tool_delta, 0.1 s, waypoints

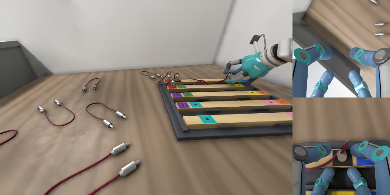R 354 153 413, -7 70 71, 70 55 -46, 34, tips 0 -26 124, 25 0 123, 0 21 122, -23 0 123. L -410 -141 268, 1 92 40, 100 -3 6, 35, tips 0 24 123, 24 0 123, 0 -24 123, -24 0 123. Base. Head -3 32. Camera 199, 0 52 85, 100 0 0

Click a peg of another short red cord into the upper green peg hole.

R500500496500500500504t500501500i499500500m500504501r499500500 L485522527496500521501t500500500i501500500m500500501r500500500 B500500501 E498501
